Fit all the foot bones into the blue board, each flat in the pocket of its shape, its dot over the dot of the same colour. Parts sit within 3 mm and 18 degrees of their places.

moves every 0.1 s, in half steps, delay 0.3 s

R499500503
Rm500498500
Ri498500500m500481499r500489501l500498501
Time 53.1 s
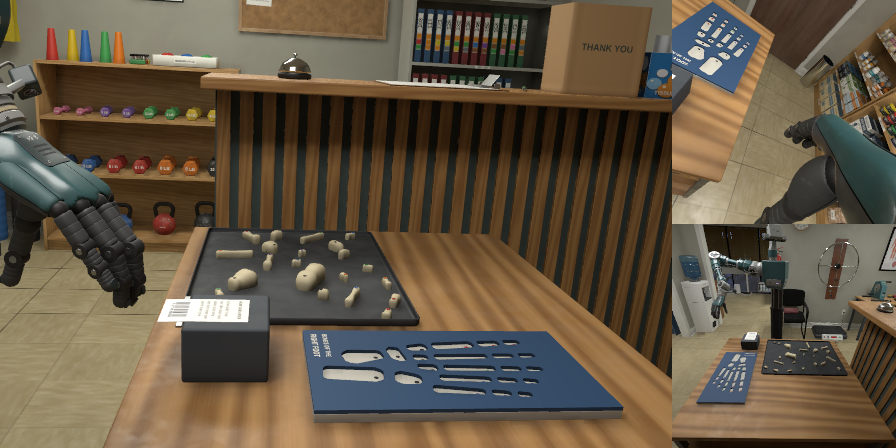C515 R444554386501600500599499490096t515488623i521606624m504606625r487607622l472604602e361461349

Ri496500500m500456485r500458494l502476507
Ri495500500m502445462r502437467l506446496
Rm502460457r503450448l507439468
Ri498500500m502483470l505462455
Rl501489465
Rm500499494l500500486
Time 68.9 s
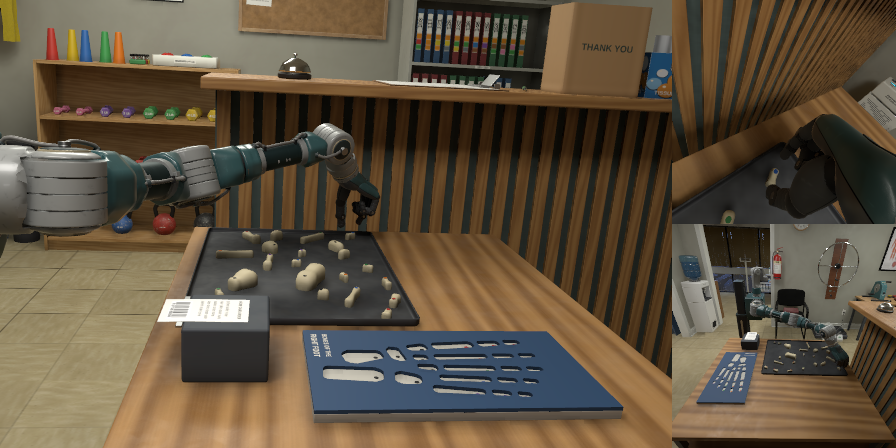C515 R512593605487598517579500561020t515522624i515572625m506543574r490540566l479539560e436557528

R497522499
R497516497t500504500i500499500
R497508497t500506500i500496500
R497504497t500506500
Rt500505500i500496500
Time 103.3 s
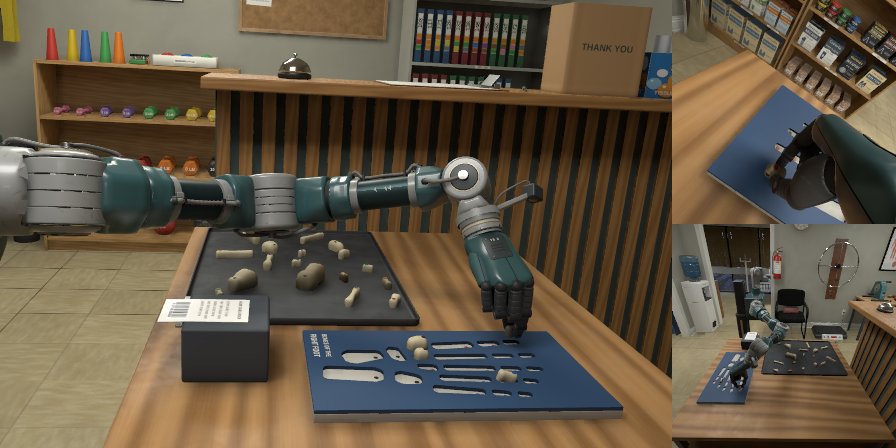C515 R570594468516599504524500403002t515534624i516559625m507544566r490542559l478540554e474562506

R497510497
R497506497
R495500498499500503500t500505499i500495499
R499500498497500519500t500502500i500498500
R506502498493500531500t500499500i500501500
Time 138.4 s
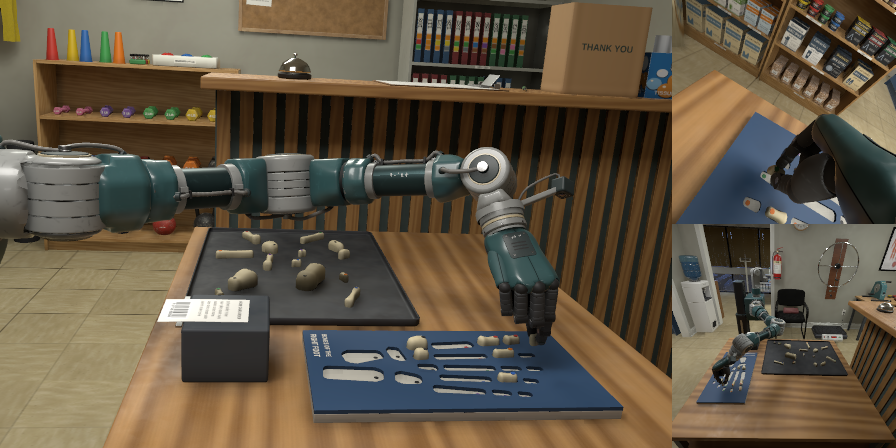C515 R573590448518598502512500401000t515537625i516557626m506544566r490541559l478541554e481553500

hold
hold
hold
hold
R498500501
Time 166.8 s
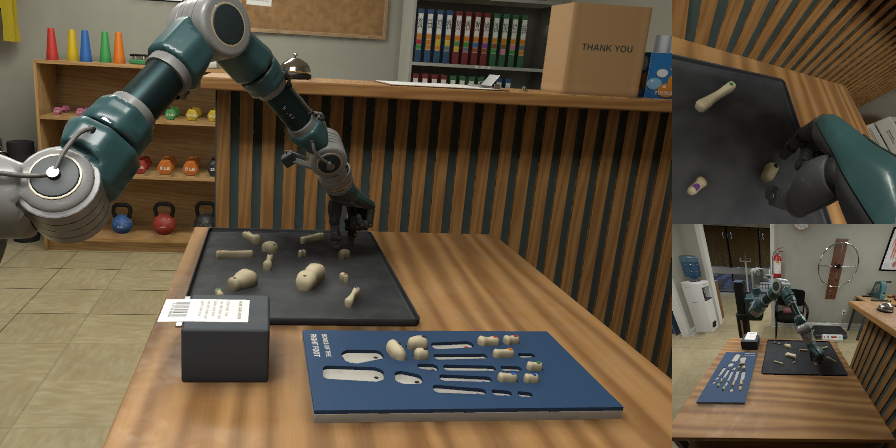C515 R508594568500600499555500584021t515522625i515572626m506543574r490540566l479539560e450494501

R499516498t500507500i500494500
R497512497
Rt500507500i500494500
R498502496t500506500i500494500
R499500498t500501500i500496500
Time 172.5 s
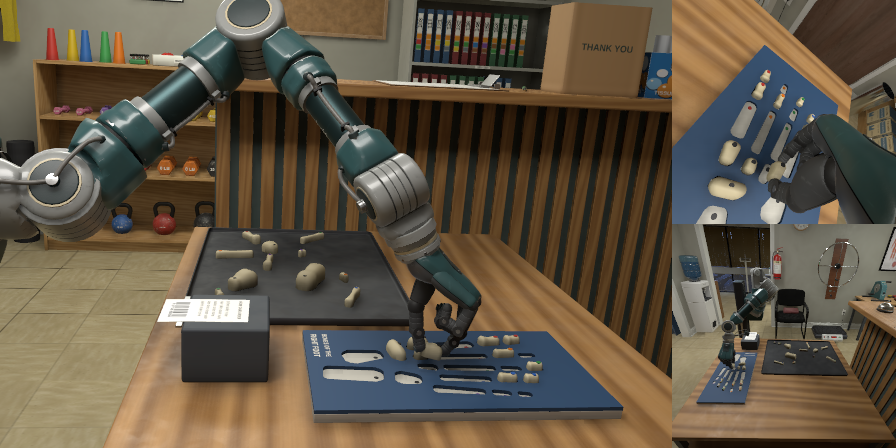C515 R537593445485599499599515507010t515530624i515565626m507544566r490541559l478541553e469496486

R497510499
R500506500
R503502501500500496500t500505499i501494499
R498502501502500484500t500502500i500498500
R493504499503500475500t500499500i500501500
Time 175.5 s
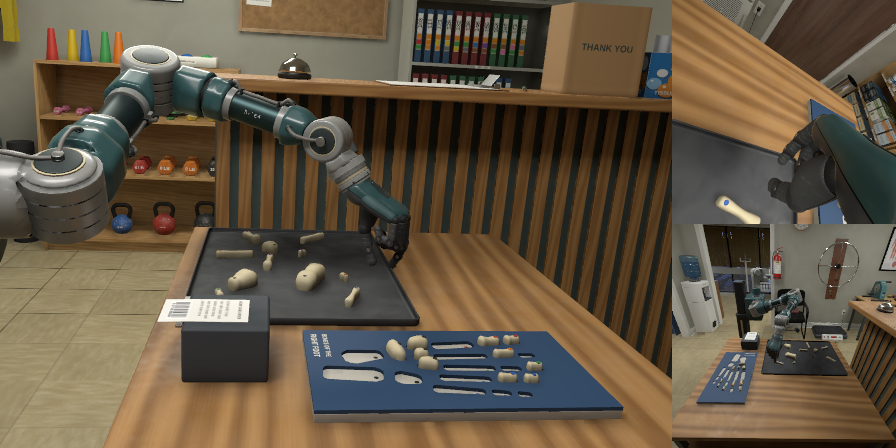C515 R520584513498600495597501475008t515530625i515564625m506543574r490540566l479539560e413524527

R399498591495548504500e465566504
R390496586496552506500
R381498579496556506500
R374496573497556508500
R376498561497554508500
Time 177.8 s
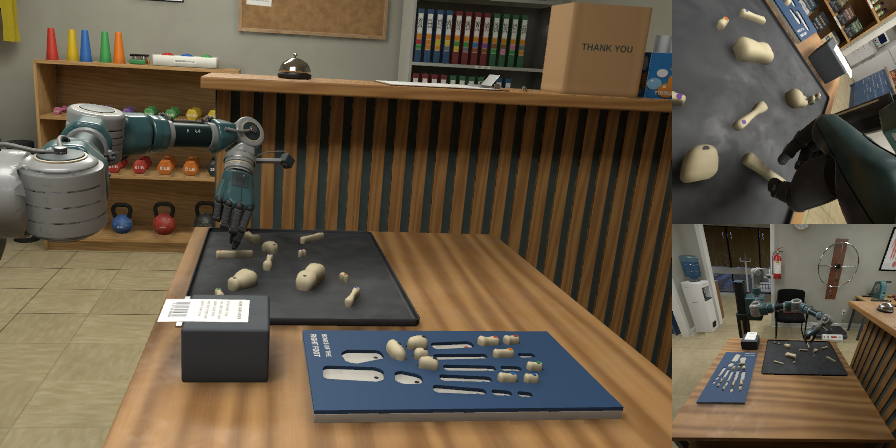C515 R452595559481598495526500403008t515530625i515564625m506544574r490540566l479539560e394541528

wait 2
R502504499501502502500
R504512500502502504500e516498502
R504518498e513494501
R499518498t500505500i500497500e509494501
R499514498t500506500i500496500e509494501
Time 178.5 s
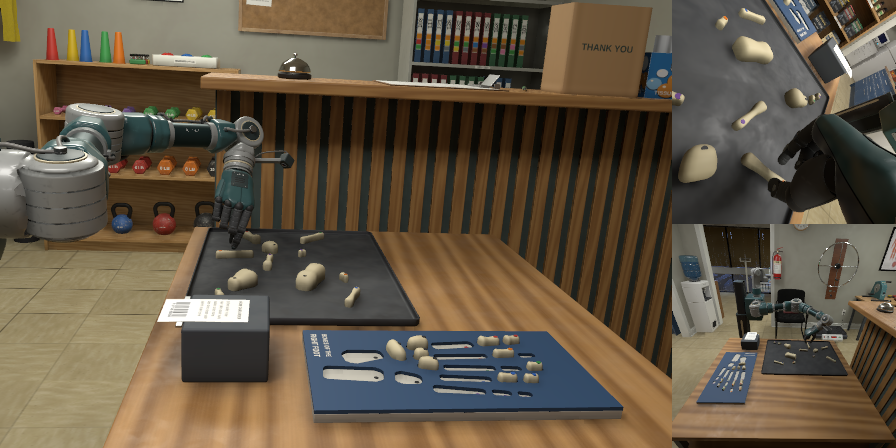C515 R453595559480598495525500403008t515530625i515564625m506544574r490540566l479539560e396541528

R499510498t499506500i500495500e506496500
Rt499506500i500495500
Rt500505500i501495500
Rt500503499i500498499
Rt501506497i501494498m500500498r500500498l500500498
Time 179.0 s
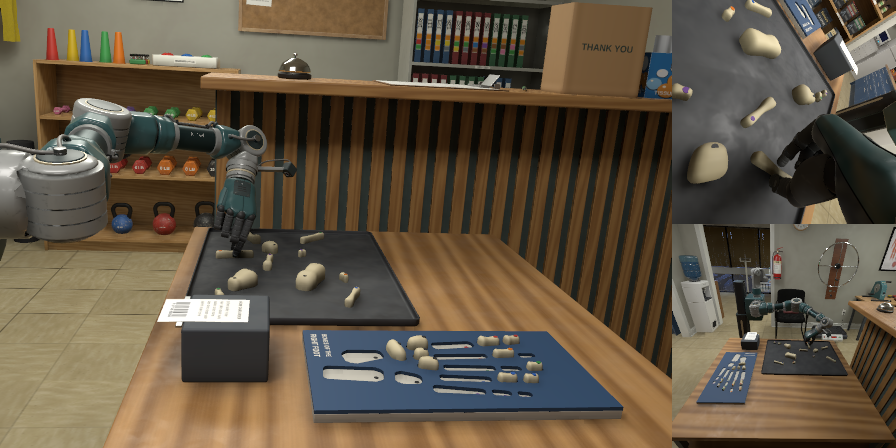C515 R453599559479598496525501403001t515536625i516560625m506543574r490540566l479539560e397539528

Rm500500497r500500497
Rt501508498i501493498m500500497r500500497l501500497
R497496499m500500497r500500497
R497488499m500500497r500500497l501501498
R499478498e508480499
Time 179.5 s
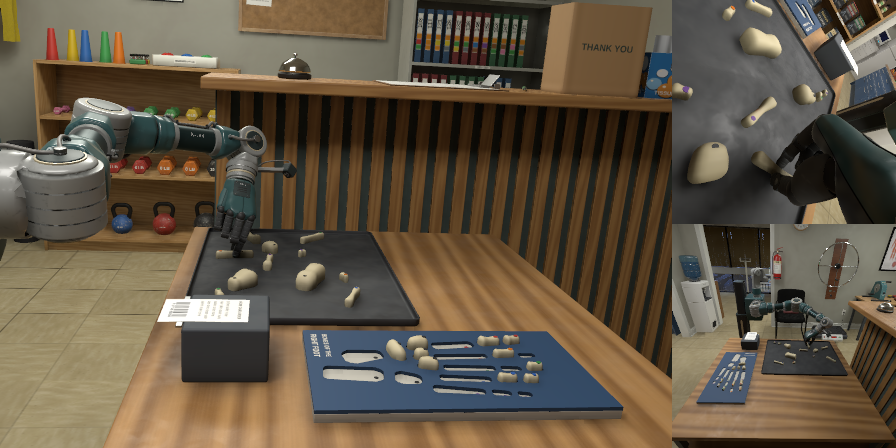C515 R453599559479598496525501403000t515537624i516558625m506544572r490540563l479539557e397539528

R505466496m500500497r500501498l500501498e514462497
R516456498500494500500e524452495
R545448499500482500500e543446495
R578446501502468499500e553458498
R614458499501452497500e560482504
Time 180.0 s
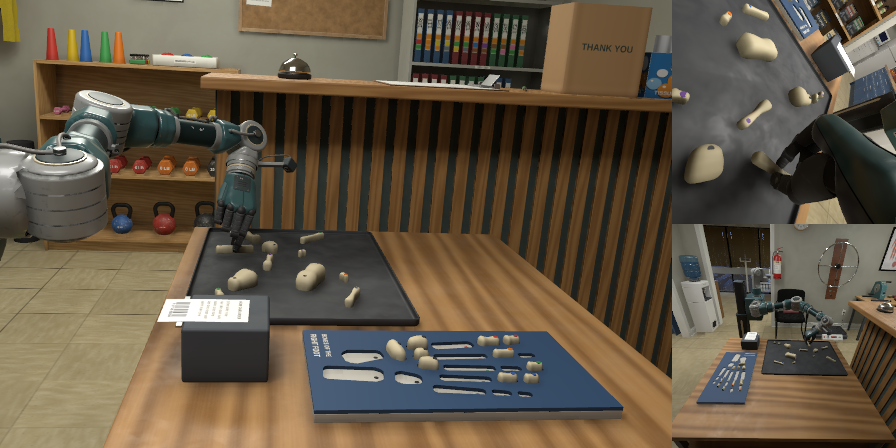C515 R454594559479598496525501403000t515537625i516558626m506544568r490541560l479540555e399532528

R636474495501440497500e557504507
R646488488501434497500e549524510
R644494478501430497500e533546512
R635498471501428497500e525540509
R628496463500428496500
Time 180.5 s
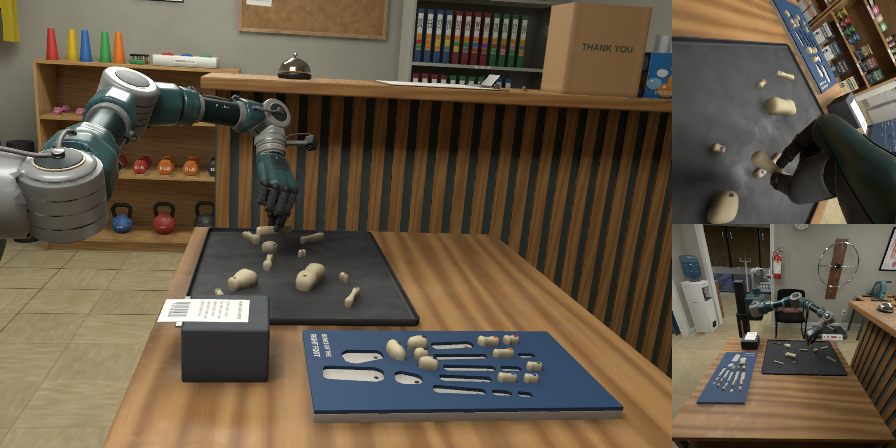C515 R480584559482598489560502420000t515537625i516558626m506544567r490541560l479541554e412527528

R619496454502428495500
R612496446503428497500e536458488
R602498437503430497500e547432477
R592498428503430497500
R584496419503430497500
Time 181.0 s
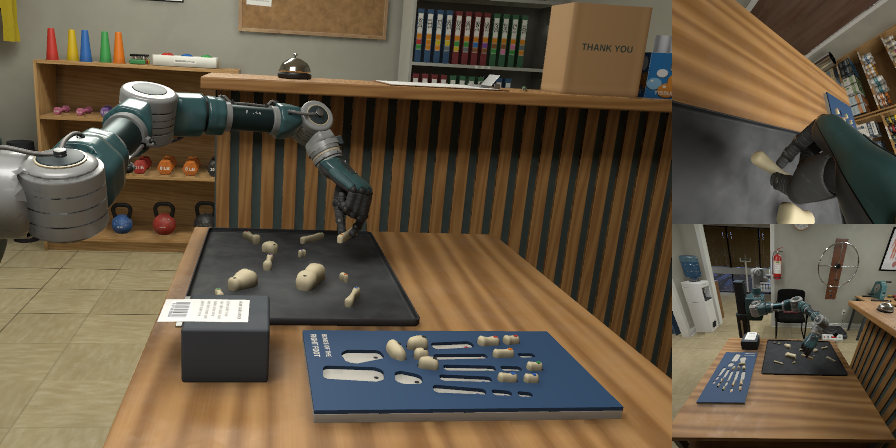C515 R515584551493598481596501471000t515537625i516558626m506544567r490541560l479541554e420527528

R574496412504430498500
R562498408502432499500
R550500406502436499500e628396347
R541498404502440499500e621424330
R533500400502442499500e612452323
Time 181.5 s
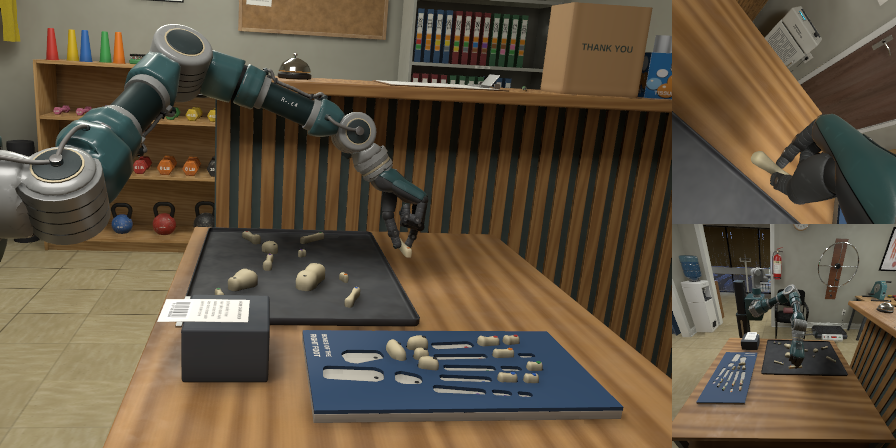C515 R538584532505598483594501533000t515537625i516558626m506544567r490541560l479541554e443498508

R526500405502444499500e590478338
R517502413500452500500e556498398
R510500425500458500500e528508456
R509498427500460500500e519512488
R509496406500452500500e526520494
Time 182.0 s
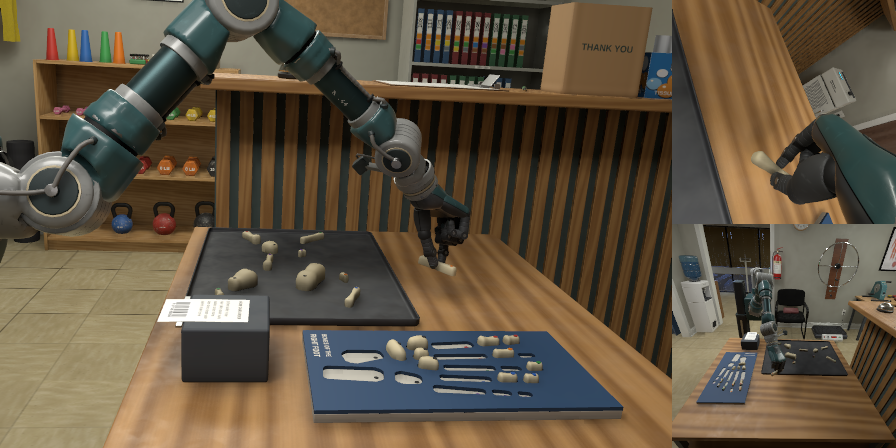C515 R548584508512599489565500576000t515537625i516558626m506544567r490541560l479541554e467486468

R506498372500440500500e538532493
R498498352502434499500e550546490
R491498346501432502500e559560491
R486504363499442503500e561568495
R485514389499454503500e557572503
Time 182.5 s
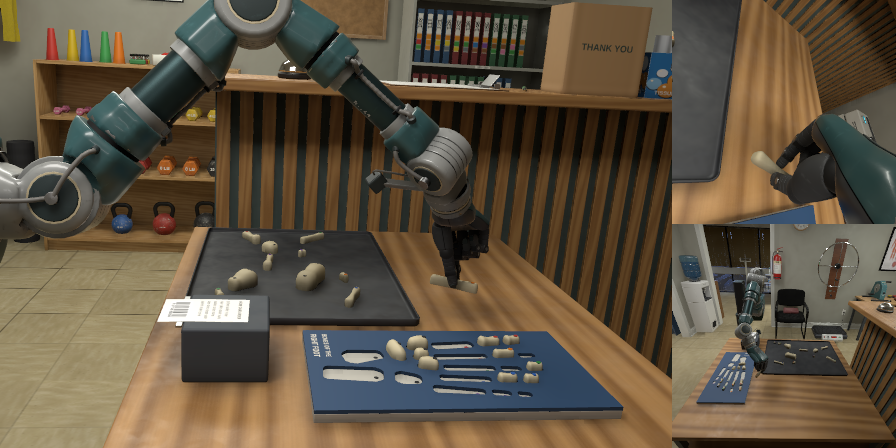C515 R551584482516599496526500597000t515537625i516558626m506544567r490541560l479541554e474491465

R489524429498470501500e547568509
R491532463498484501500e534556514
R495532487e523544514
R496524495e515532511
R497516499e509522507
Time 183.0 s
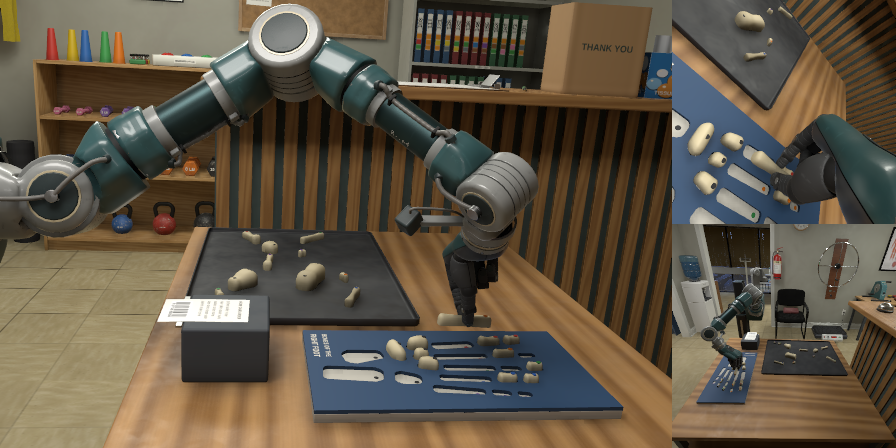C515 R549588454516599504484499599000t515537625i516558626m506544567r490541560l479541554e486505466

hold
hold
hold
hold
hold
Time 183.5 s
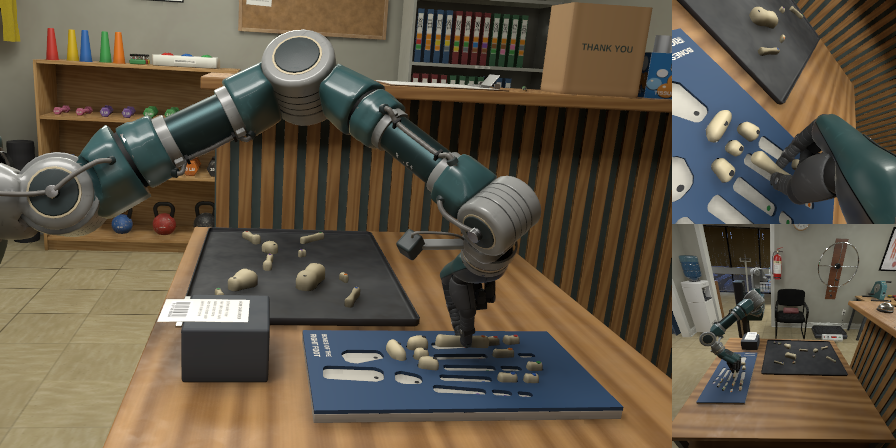C515 R548592453515599503484499599000t515537625i516558626m506544567r490541560l479541554e488509468

R499498503
hold
R499500503
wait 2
R497506503494500500500
R495512504489500500500e500514522
R495514504491500499500e503520523
R496514502e508524514
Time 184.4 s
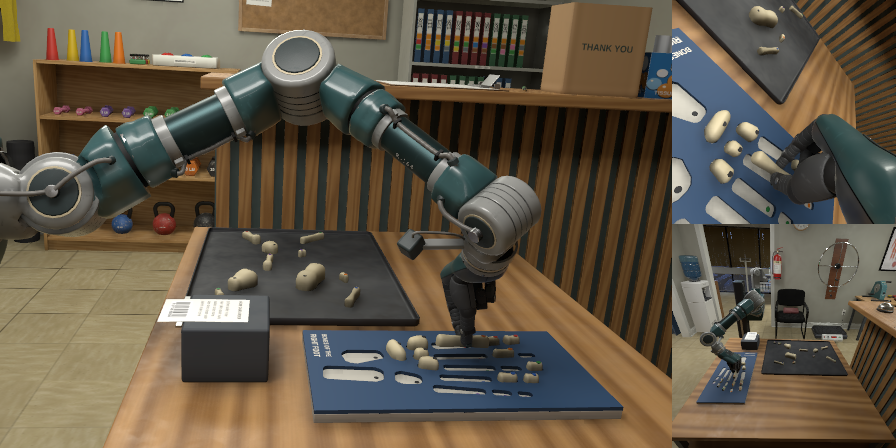C515 R549592454515599503484500599000t515537625i516558626m506544567r490541560l479541554e487509469

R498514501e509522507
R498512501e509522507
R500506500e510522504
R503502501t501505499i501495499m500500499r500501499e508520503
R500502500t500502500i500498500m500500499r500500499e507514501
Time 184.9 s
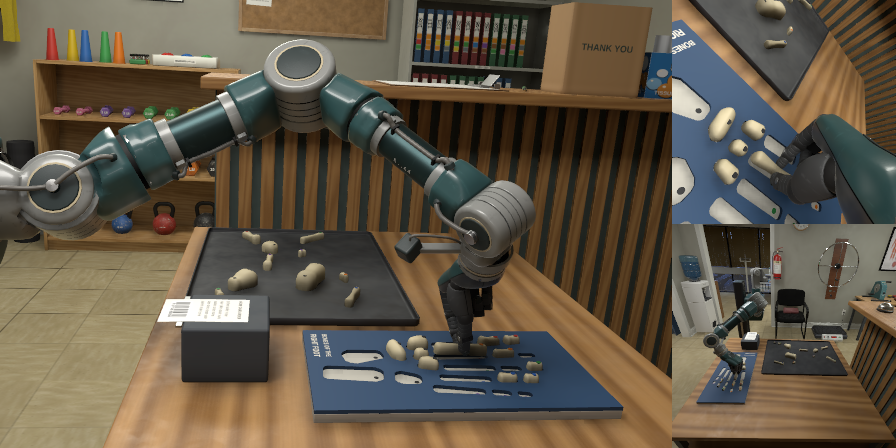C515 R548596454515599498484505599000t515537625i516558626m506544567r490541560l479541554e488513473

Rt500499500i500501500m500500501r500499500
R497502499m500500501r500500501
Rt500499499i500502499
Rt500498500i500503500
Rt500497500i499505500
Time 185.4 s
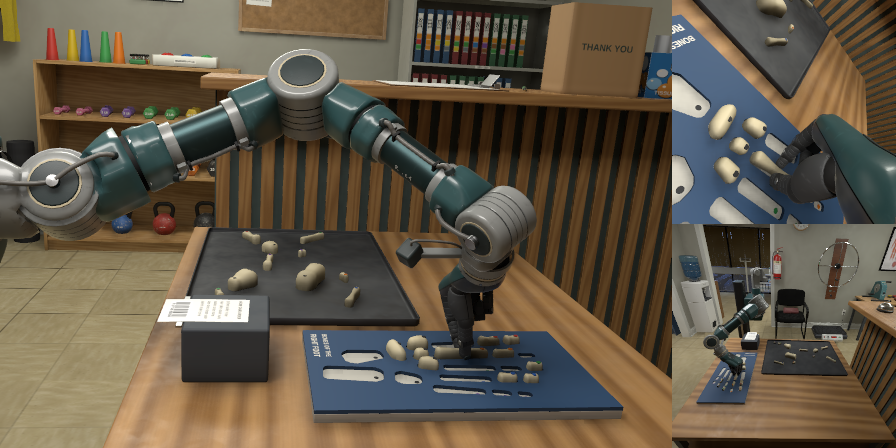C515 R549597454515599498484505599001t515536625i516559626m506544567r490541560l479540554e489515474

Rt500497500i499506501
R498500501
Ri499505501
R498492501i499505501
R498482501
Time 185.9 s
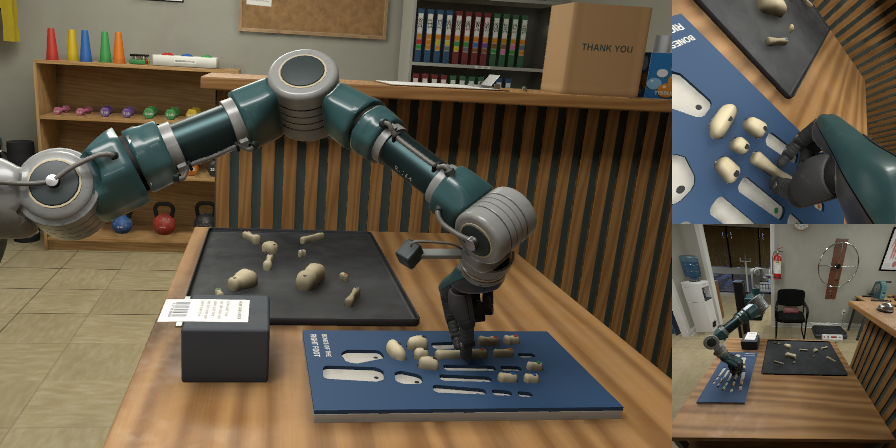C515 R549597454515599498484505599005t515532625i515561625m506544568r490541560l479540554e489515474

R496468502500502500500t500499500i500501500m500500501r500499501l500500501
R493456503500508500500t500497500i500499500m500499503r500499503l500499502
R482448509500522500500t500498500i500498500m500499504r500499503l500498503
R472446516501538502500m500499504l501498503
R456464524501556502500m500500502r500500502
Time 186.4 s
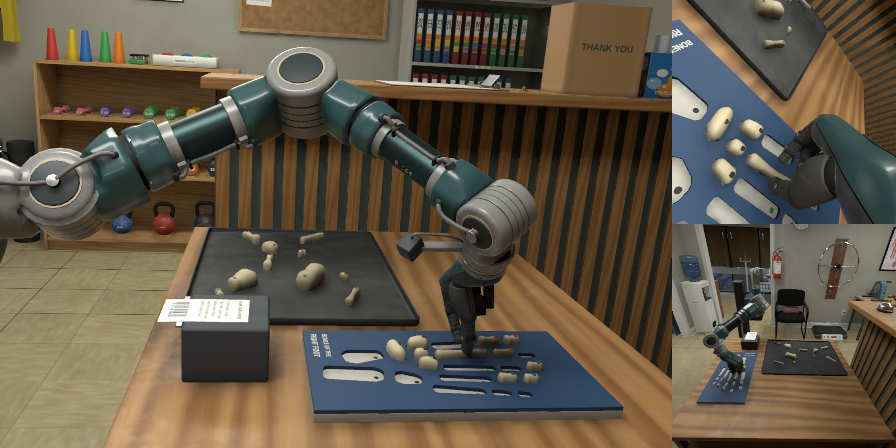C515 R549593454515599498485505599008t515531625i515566626m506544568r490541561l479540555e487513475

R446484531501572502500i500499499m500500502r500500502l500500502
R438498534501582502500m500501502e421464571
R436500534503586501500r499500502e413470574
R436498534503588501500e407484579
R436498533503586501500r500500501e398498584
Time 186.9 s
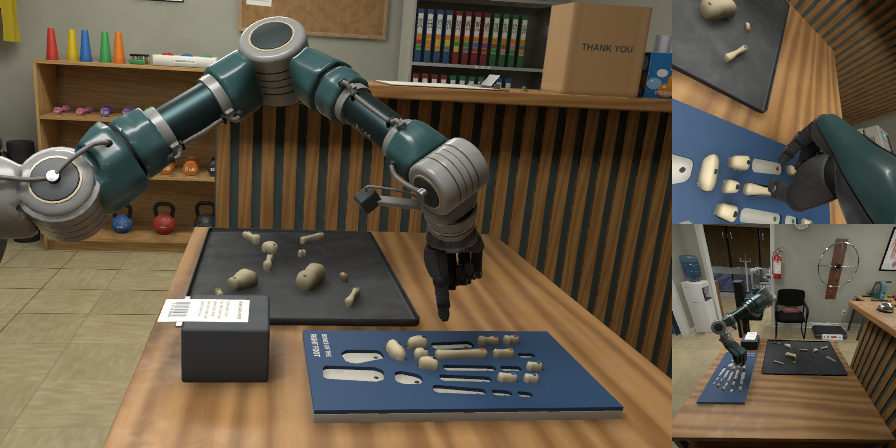C515 R539584460511599492532504595008t515530625i515564625m506543573r491540565l479538559e471502490

R436500533503586501500e390510581
R437500532503586501500e384520577
R437498532504586500500e381526568
R439500531504584500500e384520549
R444500527502576499500e396522536
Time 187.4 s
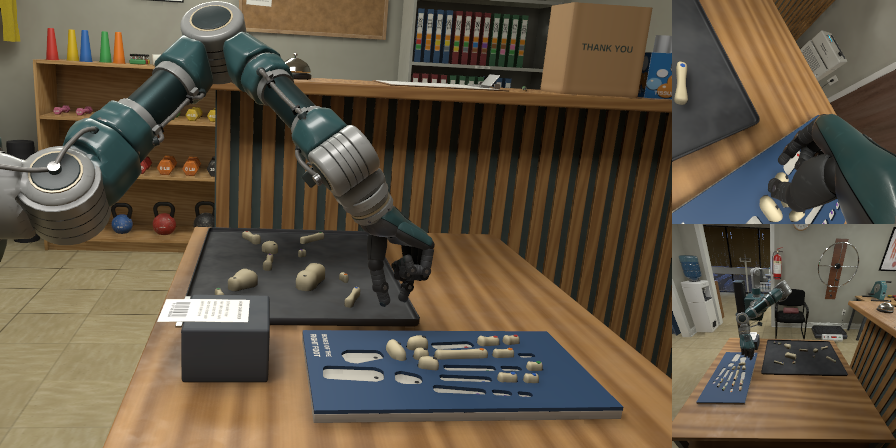C515 R522584468502599489590503544009t515530625i515564625m506544574r490540566l478539559e443501511

R453498523502568499500e411550541
R455498522502564499500e418608559
R450500525502568499500e422670568
R444500527502574499500e433694553
R440500528504580498500e457698528
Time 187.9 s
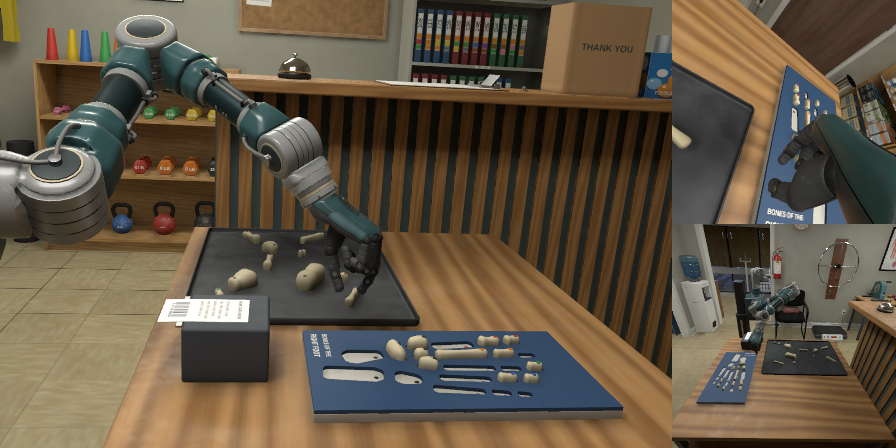C515 R507584476496600493597502477009t515530625i515564625m506544574r490540566l478539559e415513523

R438500529504586498500e483686507
R436500533504588498500e503664490
R434500533503590501500e516614487
R434496533503588501500
R435498531502588499500
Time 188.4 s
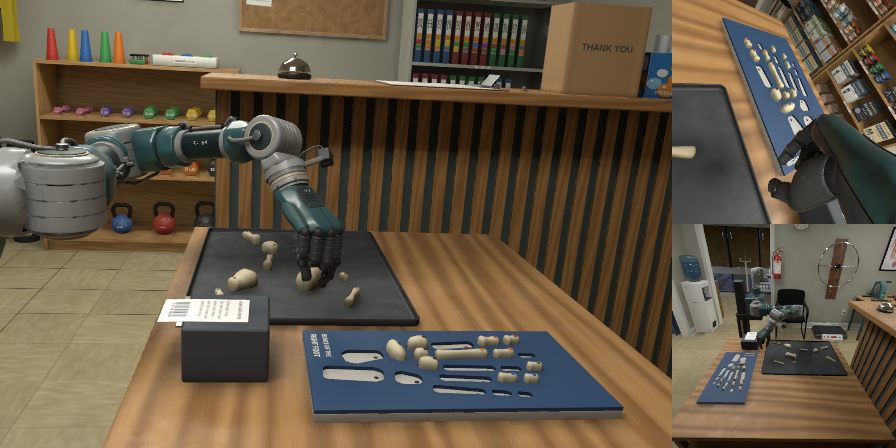C515 R493585483495600497560501420009t515530625i515564625m506544574r490540566l478539559e403562529

R434498533502588499500
R434498533502590499500e508488503
R436496533502590499500e492430512
R436496533502590499500e476370514
R436494533500586500500
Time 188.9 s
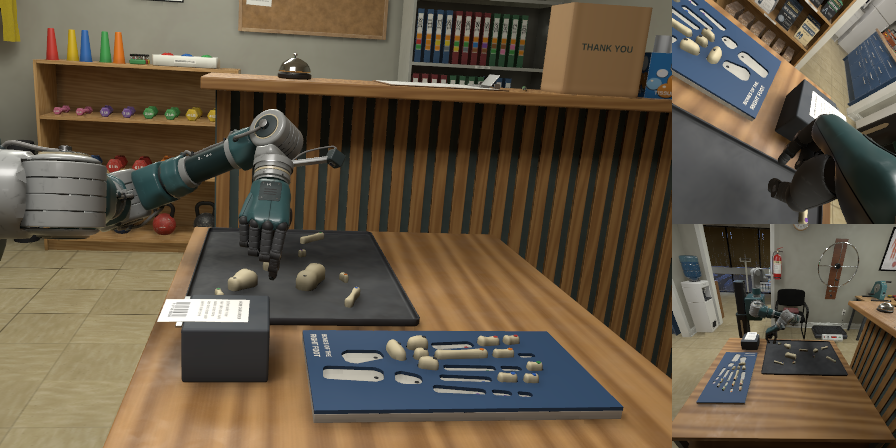C515 R476585492498600500486500401009t515530625i515564625m506544574r490540566l478539559e404569528

R437496532500582500500e483356494
R448512525500570500500e491386489
R460528518500556500500e498428490
R474536511498536501500e504464494
R487534505500518500500e505474496
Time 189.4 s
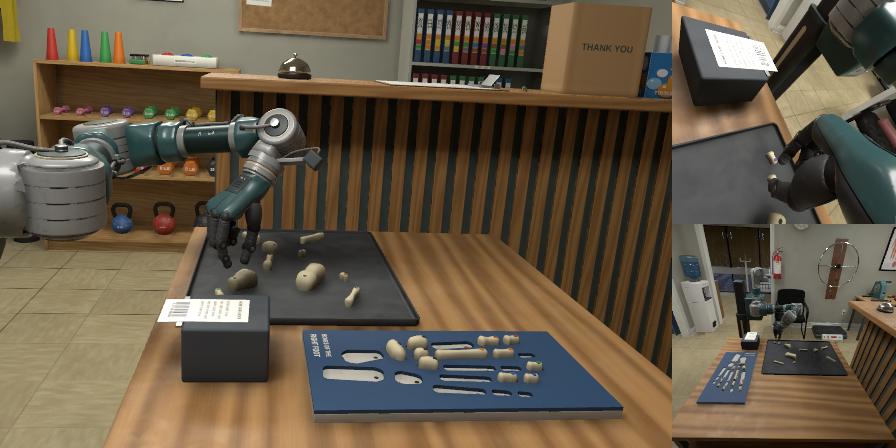C515 R460585501500600500421500438009t515530625i515564625m506544574r490540566l478539559e398537528

R496530500e512480497
R497524499e510486498
R499514498e506494500
hold
hold
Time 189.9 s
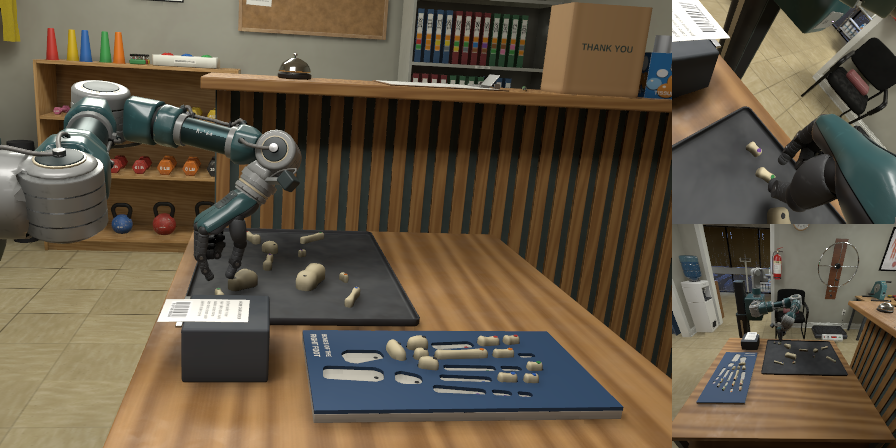C515 R455594503500600500410500457009t515530625i515564625m506544574r490540566l478539559e399530527

hold
hold
R498498496
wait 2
R498500496
hold
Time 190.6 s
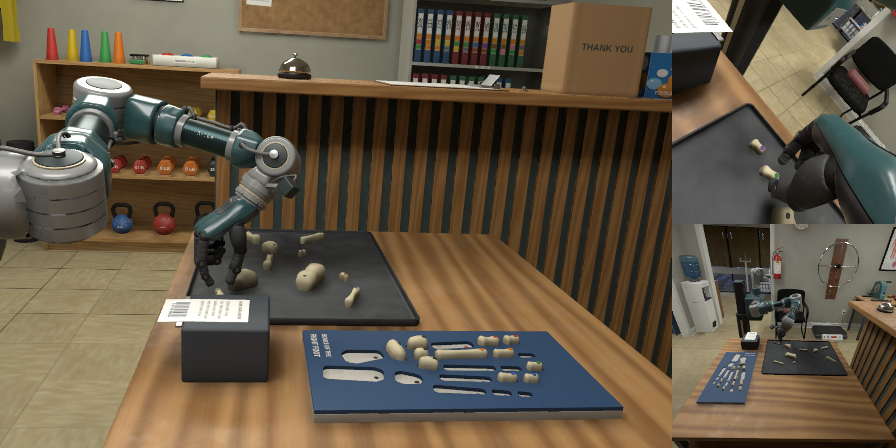C515 R455595503500600500410500457009t515530625i515564625m506544574r490540566l478539559e399530527

hold
R497506499500504500500e504494500
R496512500502506499500e508490499
R497518497502506499500e513490499
R498520496t500504499i500498500e513490499
R499516498t500506499i500496500e513488499
R497510499t500506500e510488498
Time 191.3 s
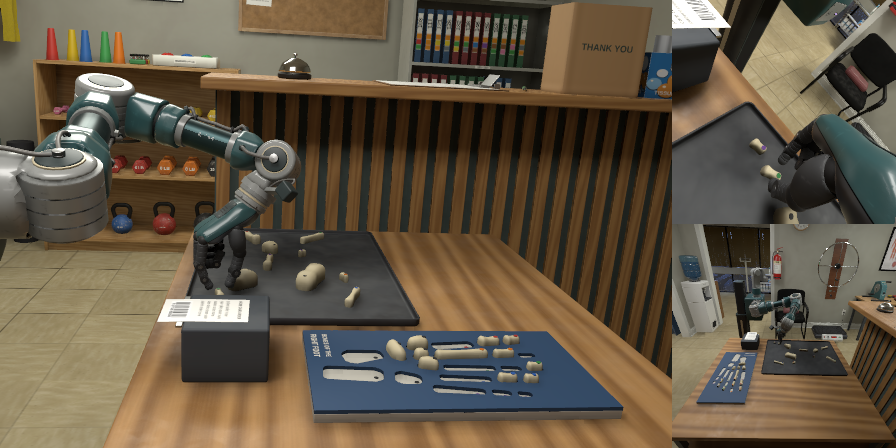C515 R455597503500600500408500460009t515530625i515564625m506544574r490540566l478539559e400528527

Ri500496500
Rt500503500i500496500
Rt500503500i500495500
Rt500503499i500498499r500500499
Rt501506498i501495498m500500497r500500497l501501498
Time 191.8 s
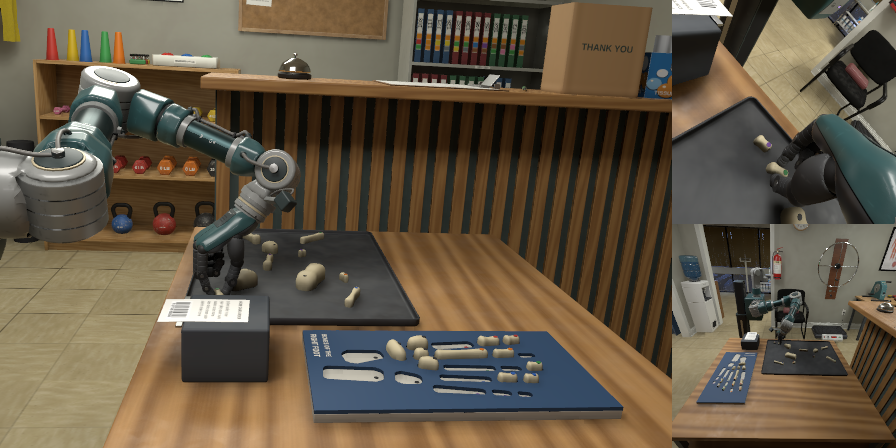C515 R455600503500600500408500460001t515536625i516559626m506544574r490540566l478539559e401526527

hold
R499498498t501507498i501494498m500500497r500500497l501500497
R499490498m500500497r500500497l500500498e505486496
R499480498m500500497r500500497l500500498e507468491
R499460498m500500497l500501498e507440480
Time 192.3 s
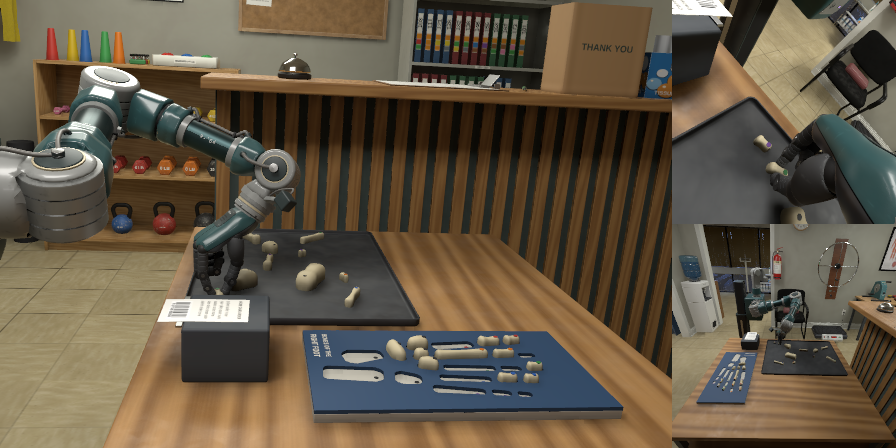C515 R455600503500600501408500460000t515537624i516558625m507544571r490540563l479539557e401526527

R498444496e509420468
R497436497m500500498r500501499l500501499e511410459
R497440499e512416456
R499460498e510448470
R499484498r499501499
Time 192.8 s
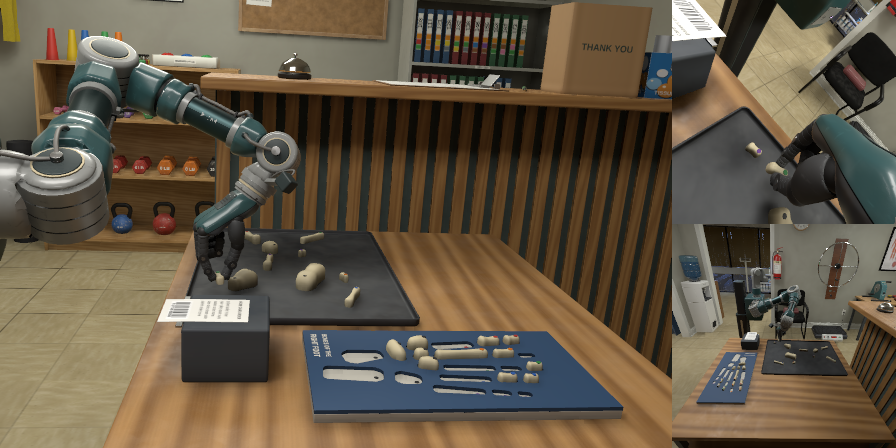C515 R455589503500600501408501460000t515537624i516558625m507544567r490540560l479540554e403509520

hold
hold
hold
Re493528516
Re484556530
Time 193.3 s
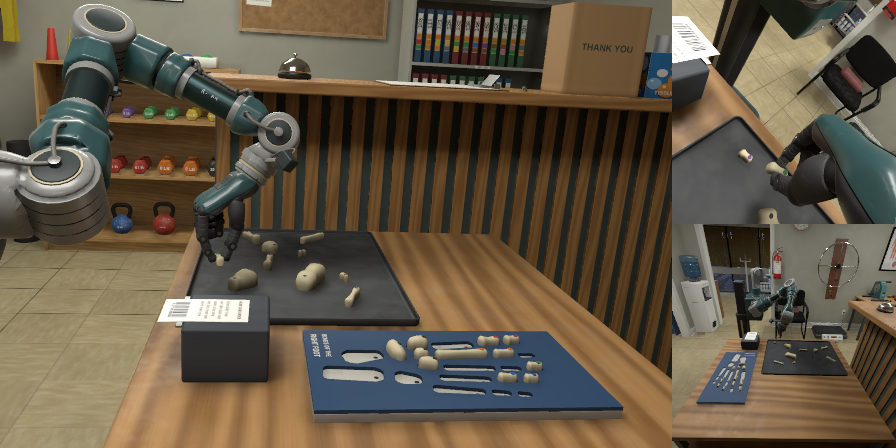C515 R455584503500600501408501460000t515537624i516558625m507544567r490541559l478541554e403502516

Re482572535
Re486574534
Re489576531
Re493576526
Re496552517
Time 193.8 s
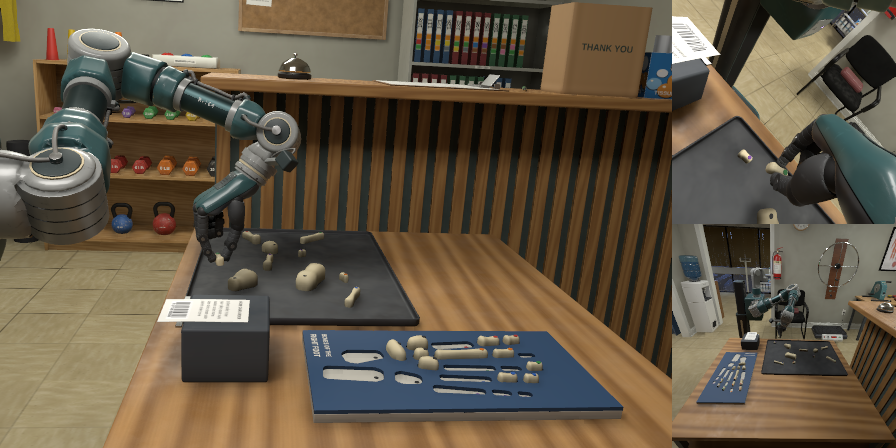C515 R455584503500600500408500460000t515537624i516558625m507544567r490541559l478541554e399515522

hold
hold
hold
hold
R501500497500498500500
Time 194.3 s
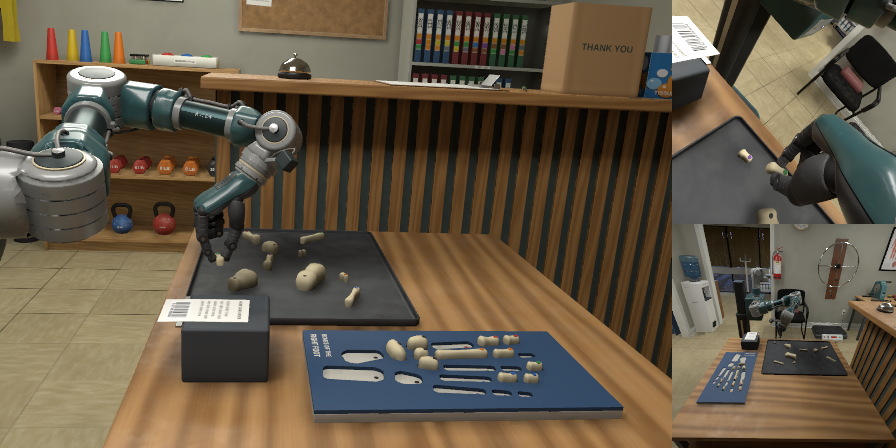C515 R455584503500600501408501460000t515537624i516558625m507544567r490541559l478541554e398525526

R505500496500492500500e511482495
R517498489500478500500e514456488
R531498481500464500500e525436481
R548498470500444500500e536418470
R561498464500428500500e544406459
R569498461500418500500e534424462
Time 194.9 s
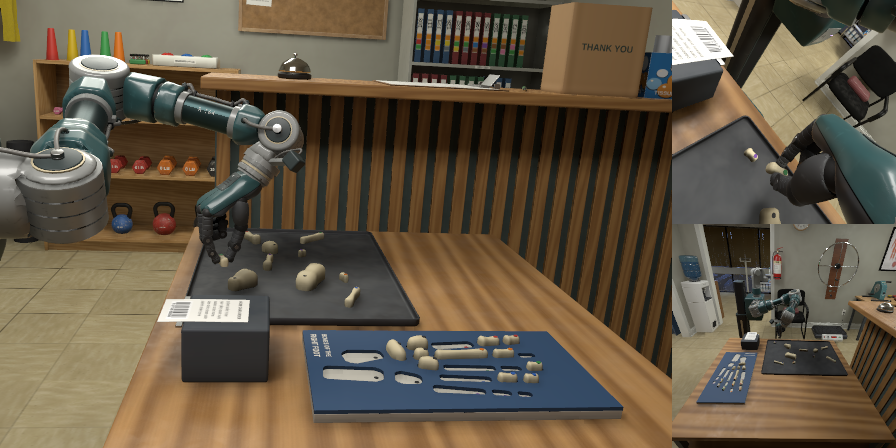C515 R459584501500600500415500447000t515537624i516558625m507544567r490541559l478541554e400517523

R573498462499414498500e519470484
R573498462499412498500e502492495
R572498460499412498500
R573498457499412498500e499496498
R573498457499412498500e499504503
